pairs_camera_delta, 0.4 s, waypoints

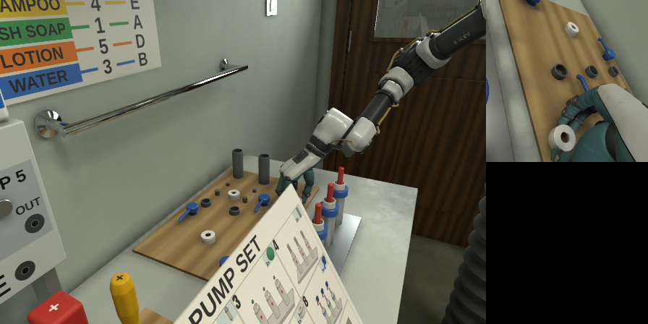R 142 103 917, 2 90 43, -96 14 -25, 25, tips 15 26 124, 24 66 125, 6 66 125, -10 40 60, -21 40 55. Base. Camera 515, -3 -90 -43

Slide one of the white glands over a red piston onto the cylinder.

position x=+0 y=-7 z=-5 grip=-15 thumb thumb_x=+3 thumb_y=+24 thumb_z=-8 index index_x=-2 index_y=-13 index_z=-4 middle middle_x=+0 middle_y=-12 middle_z=-5 ring ring_x=+0 ring_y=+1 ring_z=-3 little little_x=-1 little_y=+1 little_z=-3 | base forward=+0 left=+0 turn_left=+0.0
